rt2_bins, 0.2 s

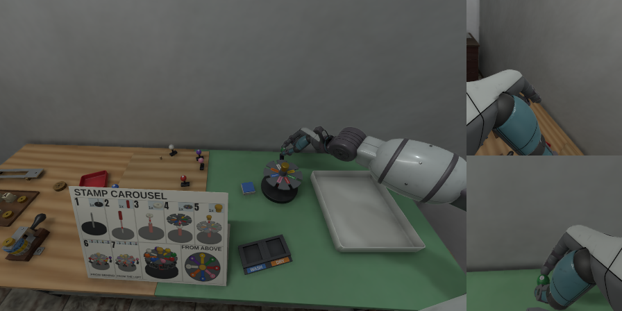R 703 -366 125, 26 62 -74, 90 -43 -3, 8, tips 21 38 153, 23 78 155, 9 55 79. L 537 504 559, 54 -55 -64, -69 -72 5, 83, tips 21 14 152, 22 -126 154, 8 -54 93. Base. Head -13 45. Camera 178 -18 677, 69 -16 -71, -22 -97 0

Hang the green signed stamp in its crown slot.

0 105 100 128 128 128 115 255 128 128 128 128 128 128 128 128 128 128 128 128 128 128 128 76 128 128 128 128 128 128 128 128 128 128 128 128 128 128
